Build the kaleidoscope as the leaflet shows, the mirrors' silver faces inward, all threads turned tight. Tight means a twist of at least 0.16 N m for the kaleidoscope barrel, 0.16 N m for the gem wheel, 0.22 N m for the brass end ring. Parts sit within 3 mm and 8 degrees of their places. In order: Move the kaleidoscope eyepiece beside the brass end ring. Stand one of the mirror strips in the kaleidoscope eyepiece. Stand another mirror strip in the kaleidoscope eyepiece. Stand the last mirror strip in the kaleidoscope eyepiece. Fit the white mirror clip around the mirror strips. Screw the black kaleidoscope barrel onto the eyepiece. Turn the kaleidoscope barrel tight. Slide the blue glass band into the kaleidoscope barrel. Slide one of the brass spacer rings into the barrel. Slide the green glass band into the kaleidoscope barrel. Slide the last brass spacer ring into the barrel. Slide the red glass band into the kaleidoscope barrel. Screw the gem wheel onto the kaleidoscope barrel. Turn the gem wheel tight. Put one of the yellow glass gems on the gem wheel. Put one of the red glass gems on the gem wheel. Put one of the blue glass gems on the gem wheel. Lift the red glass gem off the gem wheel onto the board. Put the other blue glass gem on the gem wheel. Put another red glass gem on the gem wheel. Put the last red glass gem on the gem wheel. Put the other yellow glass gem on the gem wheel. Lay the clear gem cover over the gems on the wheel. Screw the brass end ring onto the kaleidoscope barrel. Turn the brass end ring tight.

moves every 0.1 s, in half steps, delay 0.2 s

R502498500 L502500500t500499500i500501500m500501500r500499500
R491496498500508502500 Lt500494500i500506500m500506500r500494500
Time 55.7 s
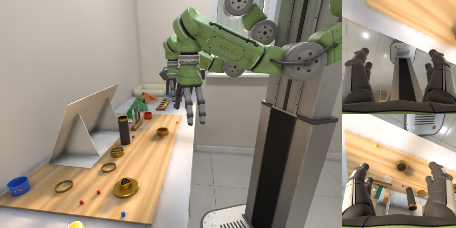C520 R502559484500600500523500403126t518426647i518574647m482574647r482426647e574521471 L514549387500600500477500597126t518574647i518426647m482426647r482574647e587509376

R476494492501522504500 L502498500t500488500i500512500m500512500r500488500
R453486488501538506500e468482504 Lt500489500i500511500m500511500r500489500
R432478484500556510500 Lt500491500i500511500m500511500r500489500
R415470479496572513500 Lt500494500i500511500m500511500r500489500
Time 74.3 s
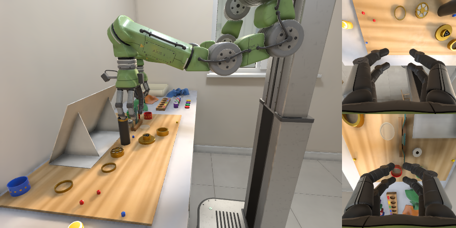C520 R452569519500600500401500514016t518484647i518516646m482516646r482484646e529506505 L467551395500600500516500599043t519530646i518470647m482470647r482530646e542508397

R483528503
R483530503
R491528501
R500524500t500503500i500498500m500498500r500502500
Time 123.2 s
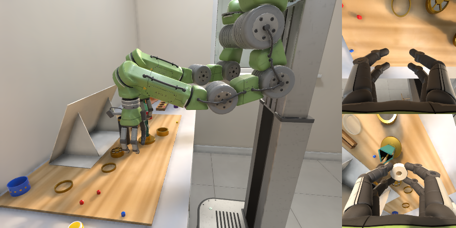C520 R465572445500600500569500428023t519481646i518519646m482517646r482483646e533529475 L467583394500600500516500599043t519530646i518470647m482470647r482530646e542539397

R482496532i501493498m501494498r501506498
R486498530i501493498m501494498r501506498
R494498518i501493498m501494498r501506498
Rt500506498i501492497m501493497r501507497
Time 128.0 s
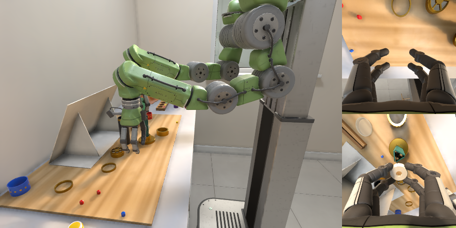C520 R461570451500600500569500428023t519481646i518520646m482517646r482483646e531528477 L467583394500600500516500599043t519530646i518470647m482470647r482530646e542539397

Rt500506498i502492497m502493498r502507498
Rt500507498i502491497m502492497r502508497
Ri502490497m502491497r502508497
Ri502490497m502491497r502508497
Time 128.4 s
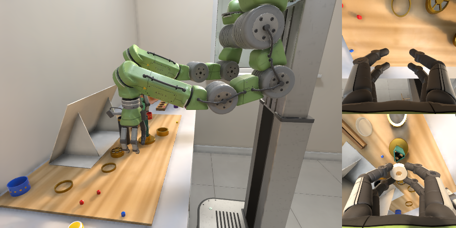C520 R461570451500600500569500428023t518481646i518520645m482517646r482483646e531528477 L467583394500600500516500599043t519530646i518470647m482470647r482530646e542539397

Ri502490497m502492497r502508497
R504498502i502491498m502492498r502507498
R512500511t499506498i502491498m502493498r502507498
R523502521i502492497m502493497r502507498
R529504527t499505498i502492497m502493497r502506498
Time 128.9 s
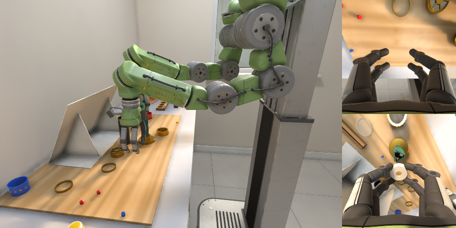C520 R462570451500600500570500428023t518481646i518520646m482517646r482483646e532528478 L467583394500600500516500599043t519530646i518470647m482470647r482530646e542539397

R526504526500498500500i502493498m502494498r502505499
R517508520i502493498m502494498r502506498
R509512511t500507498i502491497m502492497r502508497
R505512504i502491497m502492497r502508497
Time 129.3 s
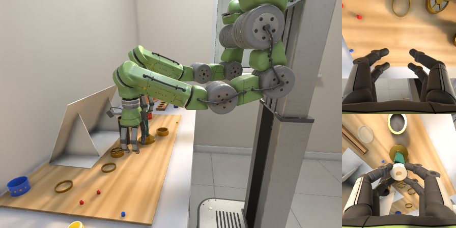C520 R467571456500600500570500429023t518480646i518520646m482517646r482483646e537531481 L467583394500600500516500599043t519530646i518470647m482470647r482530646e542539397

R503510501i502490497m502491497r502508497
R503508501i502490497m502492497r502508497
R503506501i502491497m502492497r502507497
Ri502491497m502493498r502507498
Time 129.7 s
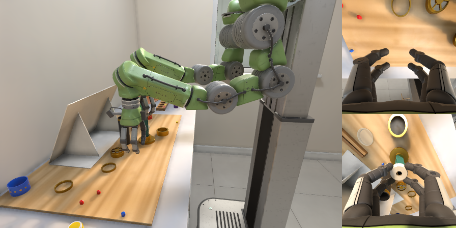C520 R467574457500600500570500429023t518481646i518520646m482517646r482483645e538532481 L467583394500600500516500599043t519530646i518470647m482470647r482530646e542539397

Rt499506498i502492497m502493498r502507498
Ri502492497m502493498r502507498
Ri502492498m502493498r502507498
Ri502492498m502493498r502507498
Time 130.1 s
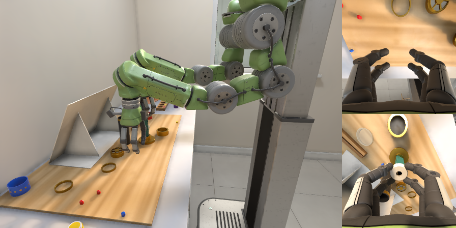C520 R467575457500600500570500429023t518481646i518520646m482517646r482483645e538532481 L467583394500600500516500599043t519530646i518470647m482470647r482530646e542539397

Ri502492498m502493498r502506498
Ri502492497m502493497r502506498
R503504501t500505498i502492497m502493497r502506498
R503508501t500504498i502494498m502495498r502504498
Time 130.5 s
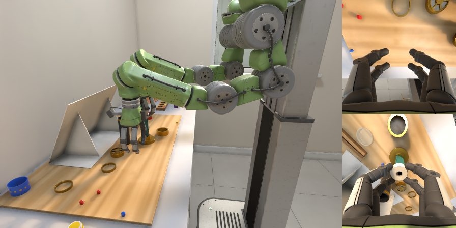C520 R467575457500600500570500429023t518481646i518520646m482517646r482483646e538532481 L467583394500600500516500599043t519530646i518470647m482470647r482530646e542539397

Rt500501500i501498500m501498500r501502500
Rt499500500i500501500m500501500r500499500
Rt500499500i500502500m500502500
Rt500498500i500502500m500502500r500498500
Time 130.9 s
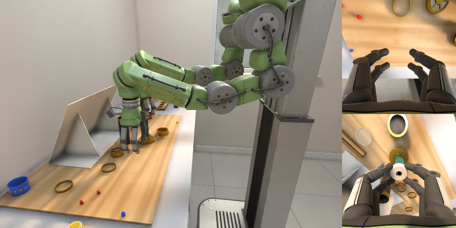C520 R467576457500600500570500429024t518480646i518520646m482517646r482482646e538533481 L467583394500600500516500599043t519530646i518470647m482470647r482530646e542539397

Rt500498500i500502500m500502500r500498500
Rt500494500i500506500m500508500r500492500
Rt500493500i500508500m500509500r500491500
Ri500505500
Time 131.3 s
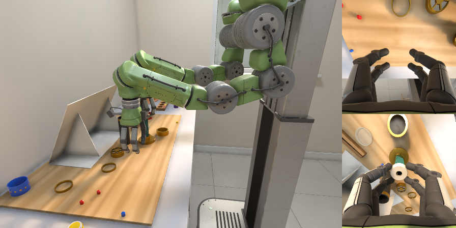C520 R467576457500600500570500429030t518477646i518523646m482520646r482480646e538533481 L467583394500600500516500599043t519530646i518470647m482470647r482530646e542539397

Ri500503501r500495501
Rm500502501
hold
Rm500501500
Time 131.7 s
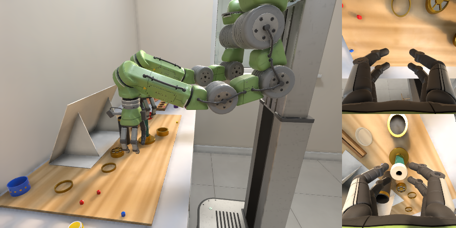C520 R467576457500600500570500429043t518471646i518530647m482529647r482471647e538533481 L467583394500600500516500599043t519530646i518470647m482470647r482530646e542539397

hold
R503496501
R504478502
R501460502500498500500t500497500i500503500m500503500r500497500
R490454499500490500500t500495501i500504500m500504501r500495500
R478460495500476500500m500504501
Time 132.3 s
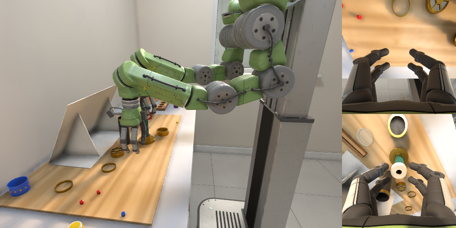C520 R467571457500600500571500429044t518470646i518530647m482530646r482470647e537530481 L467583394500600500516500599043t519530646i518470647m482470647r482530646e542539397

R457466492500456500500t500498500m500502500
R438470487500438500500
R424478484498426501500e428466479
R423490482498424501500e430470482 Le497498499
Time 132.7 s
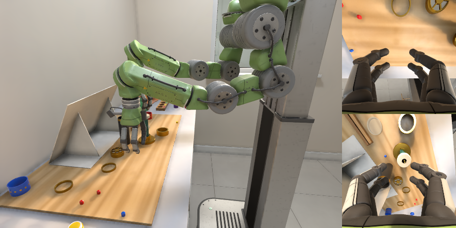C520 R458564455501600500589500454051t518466647i518533647m482533647r482466647e527524478 L467583394500600500516500599043t519530646i518470647m482470647r482530646e542539397

R435500486499436503500
R450510491499452503500
R472516496499472503500
R493520500499488503500
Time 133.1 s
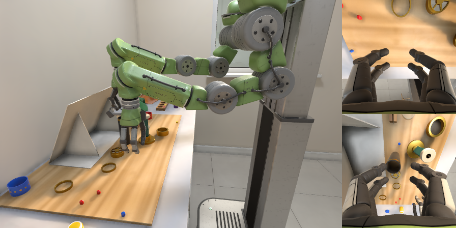C520 R443564452501600500600498500051t518466646i518534647m482534647r482466647e514519474 L467583394500600500516500599043t519530646i518470647m482470647r482530646e542538397

R501514502
hold
hold
hold
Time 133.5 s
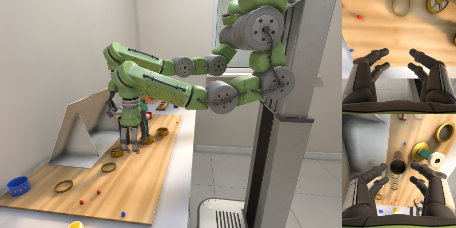C520 R442567452501600500600499506051t518466646i518534647m482534647r482466647e513521474 L467583394500600500516500599043t519530646i518470647m482470647r482530646e542538397

hold
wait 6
R502512503
R501528502498500501500
R501534502
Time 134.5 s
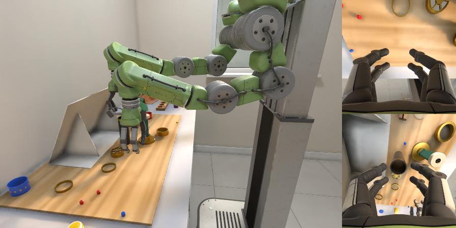C520 R441567452500600500600500506051t518466646i518534647m482534647r482466647e513522474 L467583394500600500516500599043t519530646i518470647m482470647r482530646e542538397

R501530502
R503528501
R503526501t500503500i500497500m500497500r500503500
R504522502501500502500t500505500i500495500m500495500r500505500
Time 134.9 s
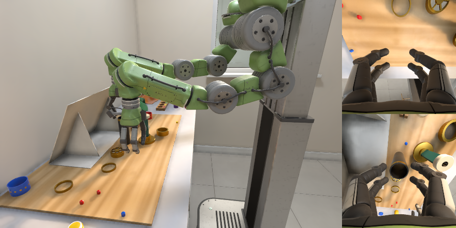C520 R441574452500600500600500506051t518466646i518534647m482534647r482466647e514526475 L467583394500600500516500599043t519530646i518470647m482470647r482530646e542538397

R504518502t500505500i500495500m500495500r500505500
R503510501t500505500i500495500m500495500r500505500
R503502501t500505500i500494500m500495500r500505500
Rt500505500i500494500m500495500r500505500
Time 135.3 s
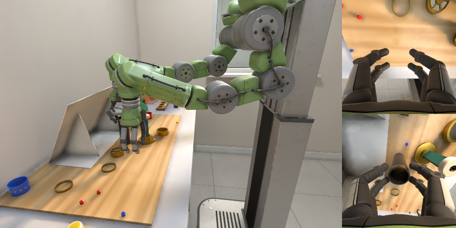C520 R441580452500600500600500505042t518471647i518529647m482529647r482470647e515528475 L467583394500600500516500599043t519530646i518470647m482470647r482530646e542538397

Rt500505500i500494500m500495500r500505500
Rt500505500i500494500m500495500r500506500
Rt500504499i500494498m500494498r500506498
Rt500512495i500482493m500481493r500518493
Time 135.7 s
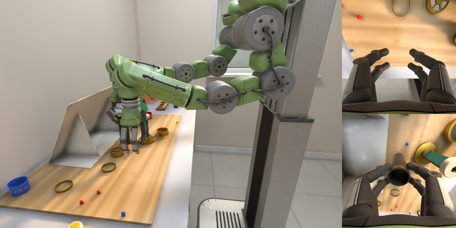C520 R441580452500600500600500505031t518477647i518523647m482525647r482476647e515528475 L467583394500600500516500599043t519530646i518470647m482470647r482530646e542538397

Rt500520491i500471486m500470487r500529487
R501488502t500523490i500468485m500467485r500532485
R501478502t500521491
R503476501
R504478502i500470486m500469486
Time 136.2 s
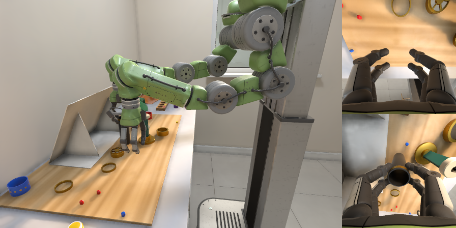C520 R441578452500600500600500506026t519479645i518521646m482522646r482477646e514527475 L467583394500600500516500599043t519530646i518470647m482470647r482530646e542538397

R504484502t499520492
hold
hold
hold
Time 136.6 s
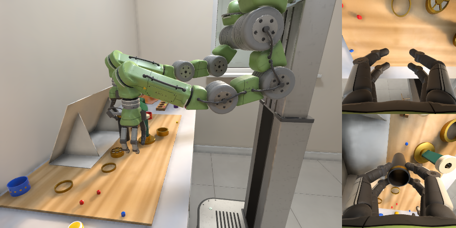C520 R441575452500600500600500505025t520479645i518520646m482522646r482477646e514526474 L467583394500600500516500599043t519530646i518470647m482470647r482530646e542538397

hold
R503486498500498500500
R502470492500494500500
R502450485500488500500
R505434478500484500500
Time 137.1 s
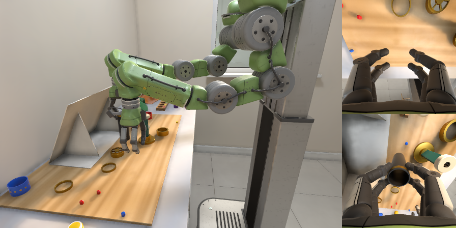C520 R441572451500600500600500508025t520479645i518520646m482522646r482477646e514524474 L467583394500600500516500599043t519530646i518470647m482470647r482530646e542538397

R504412472500478500500
R504398469499472498500
R503390467499468498500
R503394467500470500500
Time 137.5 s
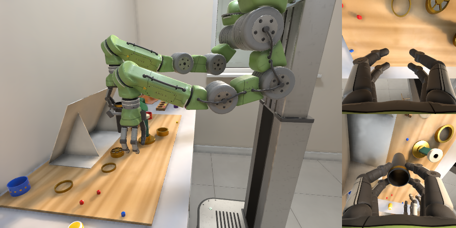C520 R441555445500600500597500524025t520480645i518520646m482522646r482477646e512512470 L467583394500600500516500599043t519530646i518470647m482470647r482530646e542538397

R504406469500474500500
R506426475500480500500i501470486m501469485r501532486
R504450481500484500500
R503472486500490500500i501470486m501469485r501532486
